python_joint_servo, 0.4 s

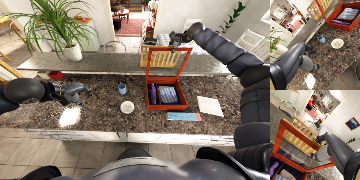R joints 85 48 -75 75 60 -56 32, 733 -335 376, 21 0 -98, 98 -2 21, 29, tips 15 25 125, 24 69 125, 6 69 125, -10 40 66, -22 39 60. L joints 87 80 -85 142 66 -63 44, 399 222 317, 0 0 -100, -91 42 0, 30, tips 15 -24 124, 24 -69 125, 7 -69 125, -10 -40 66, -22 -39 60. Torso joints 917. Base. Head -6 52. Camera 127 -8 712, 62 -6 -79, -10 -100 0
right.servo_j([1.490, 0.846, -1.313, 1.300, 1.051, -0.981, 0.553])
right.gripper.move(0.029)
right.move_thumb(0.015, 0.025, 0.125)
right.move_index(0.024, 0.069, 0.125)
right.move_middle(0.006, 0.069, 0.125)
right.move_ring(-0.010, 0.040, 0.066)
right.move_little(-0.022, 0.039, 0.060)
left.servo_j([1.513, 1.389, -1.484, 2.484, 1.159, -1.102, 0.761])
left.gripper.move(0.030)
left.move_thumb(0.015, -0.024, 0.124)
left.move_index(0.024, -0.069, 0.125)
left.move_middle(0.007, -0.069, 0.125)
left.move_ring(-0.010, -0.040, 0.066)
left.move_little(-0.022, -0.039, 0.060)
torso.move(0.917)
base.move(0.000, 0.000, 0.000)
head.move(-0.099, 0.902)

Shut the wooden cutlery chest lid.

right.servo_j([1.477, 0.887, -1.309, 1.375, 1.034, -0.982, 0.584])
right.gripper.move(0.026)
right.move_index(0.023, 0.064, 0.125)
right.move_middle(0.006, 0.066, 0.125)
right.move_little(-0.021, 0.039, 0.060)
left.servo_j([1.514, 1.390, -1.484, 2.487, 1.158, -1.103, 0.762])
left.move_thumb(0.015, -0.025, 0.124)
left.move_index(0.023, -0.070, 0.125)
left.move_middle(0.007, -0.070, 0.125)
left.move_little(-0.021, -0.039, 0.059)
